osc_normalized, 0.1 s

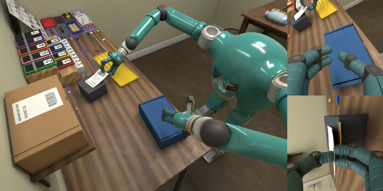R 719 -344 93, 88 28 -37, -36 -11 -93, 0, tips 0 -9 129, 12 6 130, -12 4 131. L 579 111 188, 0 -80 -60, -91 25 -33, 10, tips 0 14 145, 12 -13 146, -12 -13 147. Base. Camera 839 425 739, -29 -60 -75, -89 45 -2

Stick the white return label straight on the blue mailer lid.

[-0.030, -0.009, 0.068, 0.003, -0.028, -0.002, 1.00, 0.000, -0.001, 0.006, 0.000, 0.000, 0.000, 0.000, 0.000, 0.000, 0.000, 0.000, 0.000, 0.000, 0.000, 0.000, 0.84, 0.000, 0.000, 0.000, 0.000, 0.000, 0.000, 0.000, 0.000, 0.000, 0.000, 0.000, 0.000]
